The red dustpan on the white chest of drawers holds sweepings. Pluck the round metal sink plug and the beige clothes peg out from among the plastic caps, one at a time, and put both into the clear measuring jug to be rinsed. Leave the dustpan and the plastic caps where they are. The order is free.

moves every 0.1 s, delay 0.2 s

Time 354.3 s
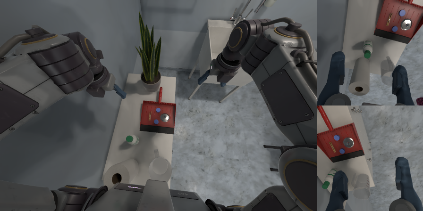C569 R550588307500600500599500489072e551533239 L457586294500600500599500489072e432525237

hold
B501498500
B503492500
B506483500
B509475500
B511467500
B514460500
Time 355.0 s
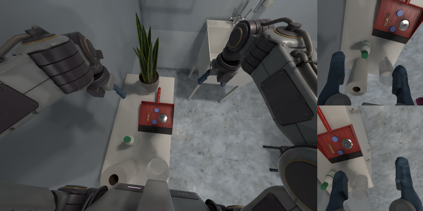C569 R554589307500600500599500489072e555534238 L461587293500600500599500489072e436527237

B516454500
B518449500
B520444500
B521440500
B522437500
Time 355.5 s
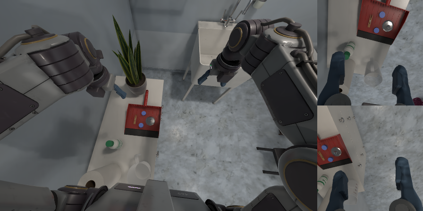C568 R557593308500600500599500490072e558537240 L464591295500600500599500490072e440530238

B523435500
B523434500
B523435500
B522436500
B521438500
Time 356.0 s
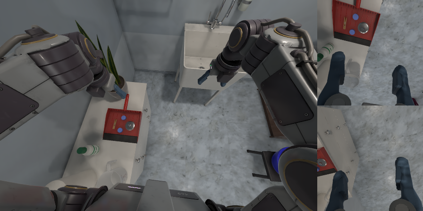C569 R556591307500600500599500489072e556536239 L462589294500600500599500490072e438528237

B520442500
B519447500
B517452500
B515457500
B513464500
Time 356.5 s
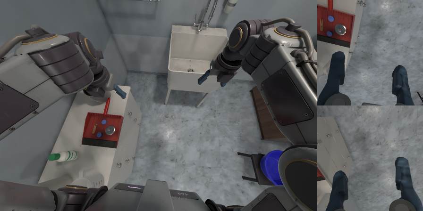C569 R555590308500600500599500489072e555535240 L461588295500600500599500489072e436527238

B510472500
B507480500
B504488500
hold
hold
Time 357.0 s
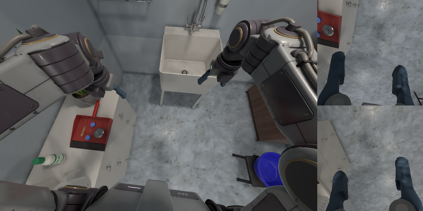C569 R551589307500600500599500489072e551533239 L458587294500600500599500489072e433526238

hold
hold
hold
hold
L491510497500501500465
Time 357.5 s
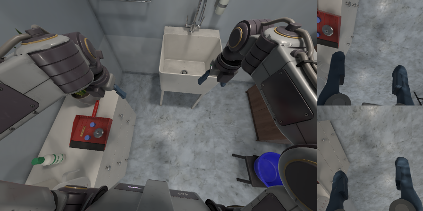C568 R551591306500600500599500489072e551536238 L458589293500600500599500489072e433528237

L481521494500503500500
L469535491500504500500
L462543488500505500500
L458548487500506500500
L457549486500507500500
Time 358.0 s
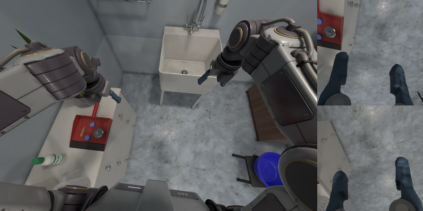C568 R551591306500600500599500489072e551536238 L449599291500600500599500485055e423530236

L457550486500507500500
L456550485500506500500
L456550485500506501500
L456550486500506501500
L456550486500506501500
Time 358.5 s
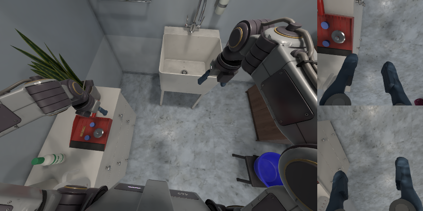C568 R551591306500600500599500489072e551536238 L430621285501600500597499475037e408537236

L456550486500506500500e471525502
L456550486500507500500e472527502
L456550486500507501500e474529502
L457552487501507501500
L460554488501507501500
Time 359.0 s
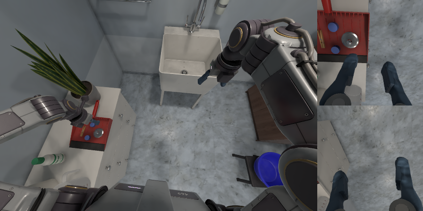C568 R551591306500600500599500489072e551536238 L411644279501600499594499466037e396548238

L464557489501506501500
L468557491500505501500
L474552493500504501500
L480542495501503501500
L488526497501502501500
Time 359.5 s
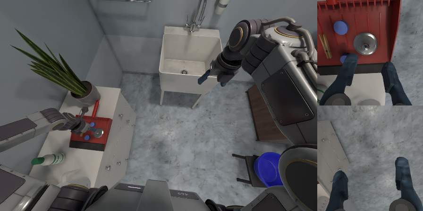C568 R551591306500600500599500489072e551536238 L396668274501600499590499457037e389563242

hold
hold
hold
hold
L503511498
L505521496
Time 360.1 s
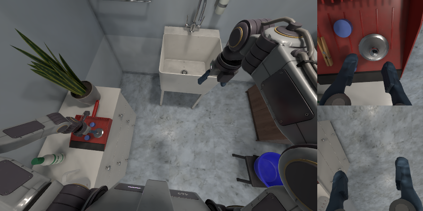C568 R551591306500600500599500489072e551536238 L393674274500600500590500456037e388567244

L505528495
L504528497
L502523498
L501517499e499514504
hold
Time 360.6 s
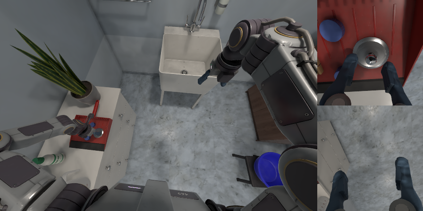C568 R551591306500600500599500489072e551536238 L395685272500600500590500456037e388575248

L500504500
hold
hold
hold
L500500500500500500479
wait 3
